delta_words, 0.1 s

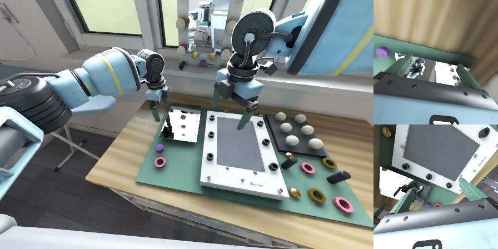R 127 267 291, -2 100 -2, 48 -1 -88, 110. L -116 377 436, 3 100 -1, 16 0 99, 110. Base. Camera 458, 0 74 67, 100 0 0

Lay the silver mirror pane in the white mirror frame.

R left 16 down 23 away 28 cw 9 L right 0 B500500500
